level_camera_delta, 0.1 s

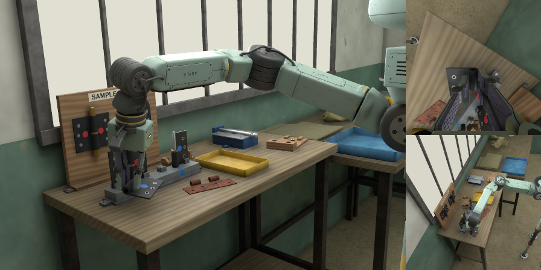R -178 311 852, -13 97 20, -96 -17 22, 19. Base. Camera 390, -1 24 97, 100 4 0

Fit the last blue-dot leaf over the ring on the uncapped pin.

R506487514504516511481 B500500500
